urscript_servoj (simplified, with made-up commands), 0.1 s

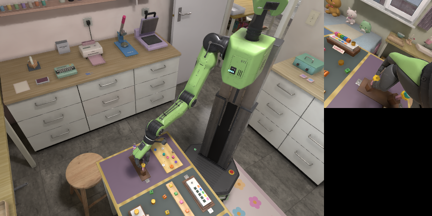R joints 23 4 71 -56 21, 624 -193 883, 5 16 -99, 95 -31 0, 9, tips 15 29 124, 16 64 125, 7 44 68, -10 41 60. Torso joints 832. Base. Camera 1085 235 1925, -58 -42 -70, -62 79 5
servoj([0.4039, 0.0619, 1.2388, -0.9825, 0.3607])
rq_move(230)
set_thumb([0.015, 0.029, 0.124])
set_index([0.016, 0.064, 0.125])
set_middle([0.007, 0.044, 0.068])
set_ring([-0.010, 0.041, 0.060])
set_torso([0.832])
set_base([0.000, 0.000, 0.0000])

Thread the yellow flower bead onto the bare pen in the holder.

servoj([0.4034, 0.0623, 1.2397, -0.9827, 0.3621])
rq_move(255)
set_thumb([0.016, 0.031, 0.124])
set_index([0.016, 0.062, 0.125])
set_base([0.000, 0.000, 0.0001])
